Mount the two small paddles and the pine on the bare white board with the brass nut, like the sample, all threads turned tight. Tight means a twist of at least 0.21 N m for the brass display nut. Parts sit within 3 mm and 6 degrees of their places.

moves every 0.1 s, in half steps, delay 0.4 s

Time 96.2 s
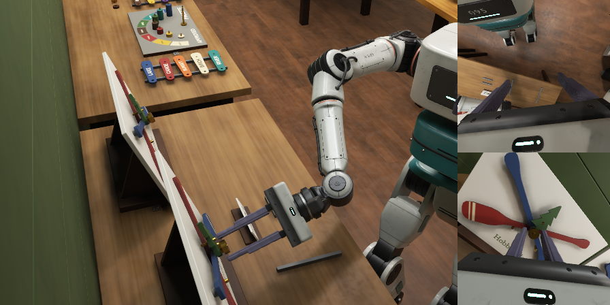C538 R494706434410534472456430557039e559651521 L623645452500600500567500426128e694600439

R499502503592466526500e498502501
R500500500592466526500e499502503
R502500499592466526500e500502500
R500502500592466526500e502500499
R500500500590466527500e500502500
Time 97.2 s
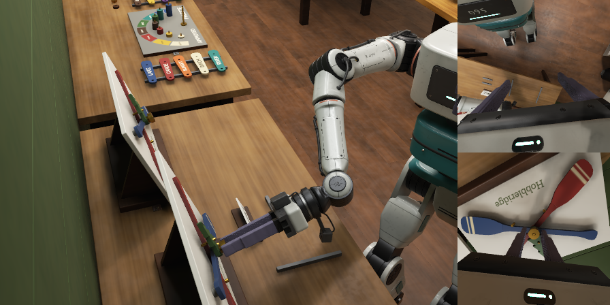C538 R494706434410534474514466407039e559651520 L623645452500600500567500426128e694601439

R500498500505498503500
hold
hold
hold
hold
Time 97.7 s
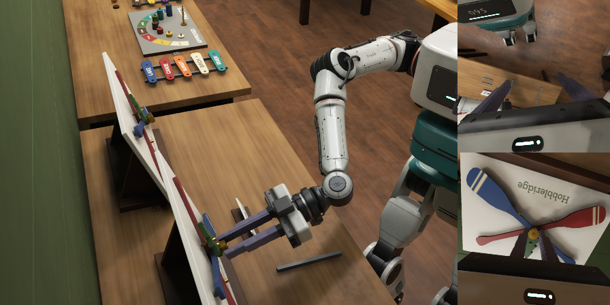C538 R494706434410535473532511406029e560650520 L623645452500600500567500426128e694600439

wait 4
R500498500459516488500
R500498500417532475500
R501498502404536473500
R501498502404538473500
R501498502403538471500
R501498502403538471500
R501498502403538471500
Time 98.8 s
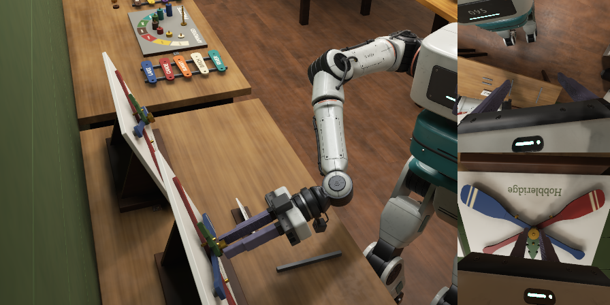C538 R494706434410535473520479404029e558652521 L623645452500600500567500426128e694600439

R501498502403538471500e492522509
R501498502403536471500e495510504
R501498502403536471500e498498501
R501498502403538471500e500500500
R501498502403538471500e501498497
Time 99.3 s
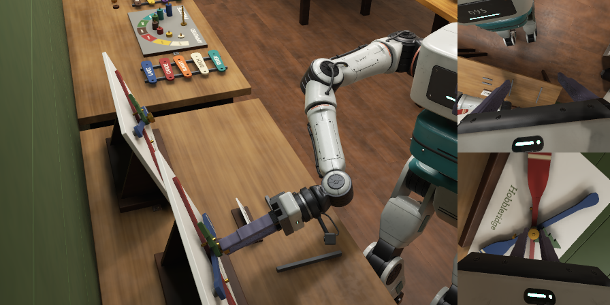C538 R493706434410535473477411461029e554660524 L623645451500600500567500426128e694600439

R502498499403536471500e499500503
R500498500404536473492e499504503
R500498500403538471500e501502497
R501500502536486510500e499500498
R501502502579470524492
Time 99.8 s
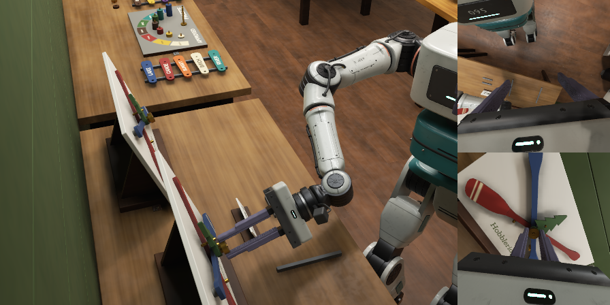C538 R493706434410534473456430556028e554661525 L623645452500600500567500426128e694600439

R501502502546482513500
hold
hold
R501500502461514489492e499498498
R501500502422530478500e502492499
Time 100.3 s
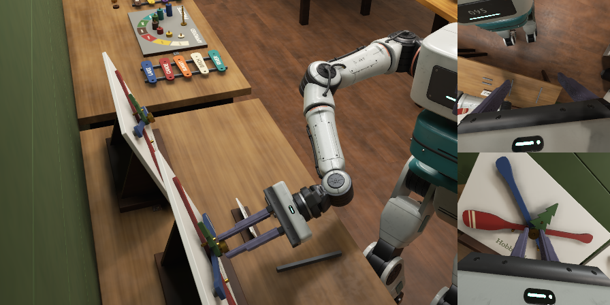C538 R494706434410534473458445572028e554662525 L623645452500600500567500426128e694600439

R500500500410534473500
R500498500414532472509e498502501
R501502502444520482500
hold
L500500500
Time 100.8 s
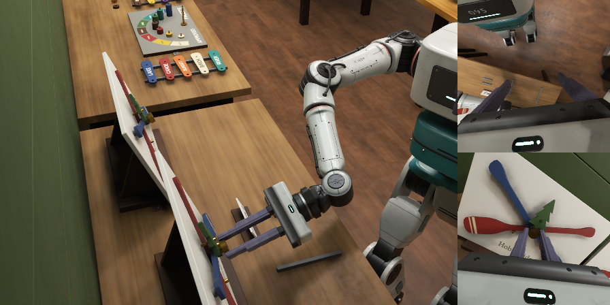C538 R494706434410534473465480591030e554662525 L623645451500600500567500426128e694601439

R499500498500500500500
hold
hold
hold
hold
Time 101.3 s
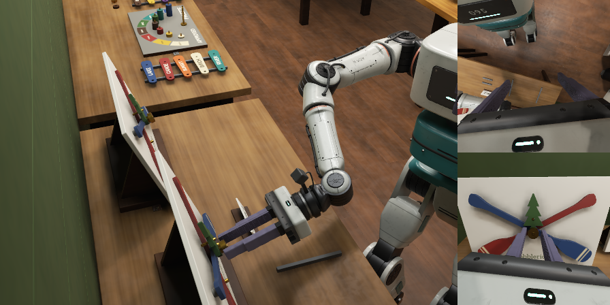C538 R493706435410534472476515596039e553662525 L623645452500600500567500426128e694601439

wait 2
R502502499
hold
R500500500
hold
R500500500507498502500
R500500500539486511500e506482494
R500500500572472522500
R500498500585466526500
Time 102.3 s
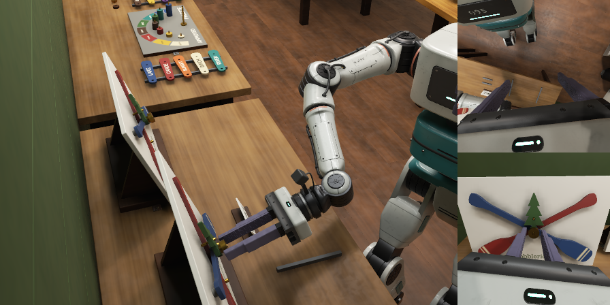C538 R494706434410534472476515596039e554662525 L623645452500600500567500426128e694601439

R500500500585468526492
R500500500565476520500
R500500500541486512500
R501500502520494504500
R500500500504498501500
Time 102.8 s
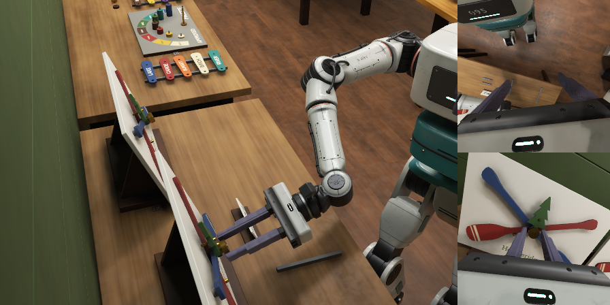C538 R494706434410534472459459582039e556656523 L623645452500600500567500426128e694601439

hold
hold
R500500500500500500492
hold
hold
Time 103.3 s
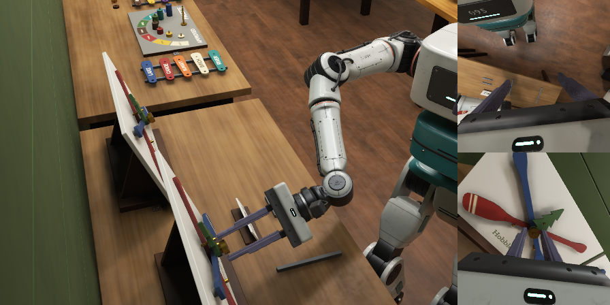C538 R494706434410534473456436563033e557655522 L623645452500600500567500426128e694601439

R500502500461516489500
R500502500421530476492e491520505
R500502500408534472500
R500500500413534475510
R500500500445520484500
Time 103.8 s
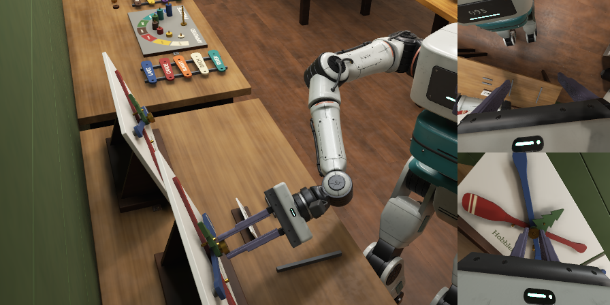C538 R494706434410534473457439567029e556656523 L623645452500600500567500426128e694601439

hold
hold
hold
hold
R507496502
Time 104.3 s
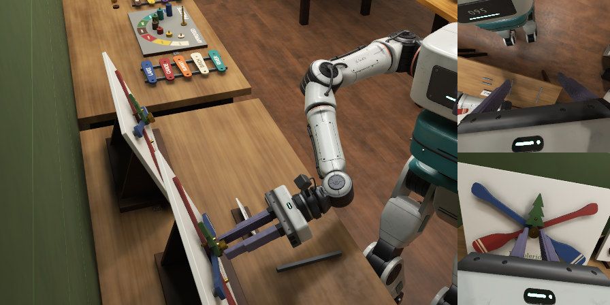C538 R494706434410534473472503596039e554661524 L623645452500600500567500426128e694601439

R516492505500500500526
R532486509
R546480513500502500540
R558470518500502500540
R565464520500500500540e500462508
R565462520500500500525
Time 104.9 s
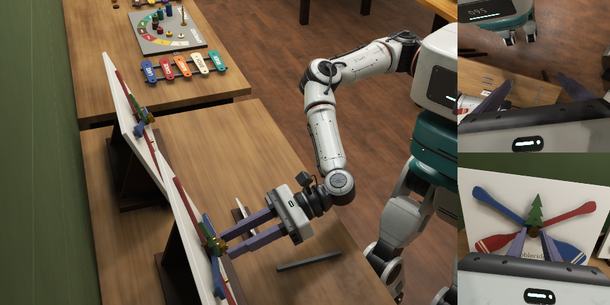C538 R496705435410534473472504596039e553659526 L623645452500600500567500426128e694601439

R560464519
R544474514
R528484508
R514494504
hold
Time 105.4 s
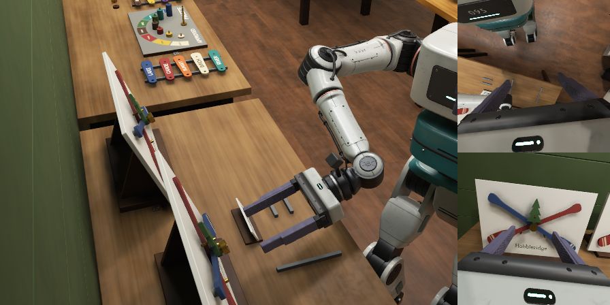C538 R513696440410534472472504596100e553650528 L623645452500600500567500426128e694601439

hold
hold
hold
hold
hold
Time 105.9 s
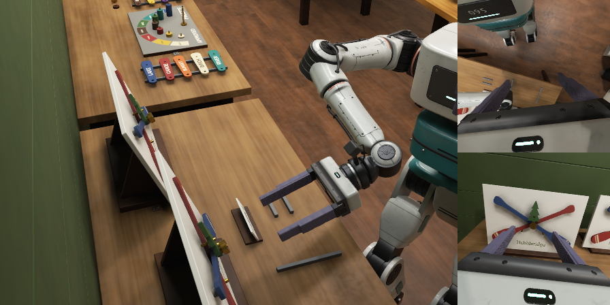C538 R518693442410534473473504596100e554649528 L623645452500600500567500426128e694601439

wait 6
R500498500
hold
hold
hold
hold
hold
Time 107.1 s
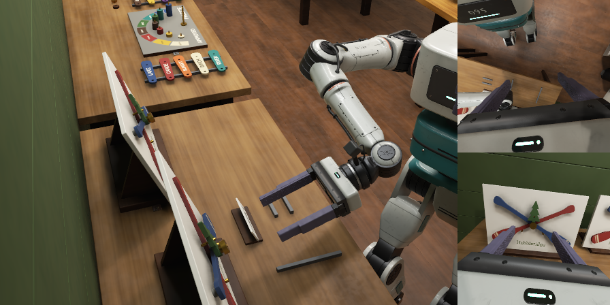C538 R518693442410534473472504596100e554649528 L623645452500600500567500426128e694601439

done
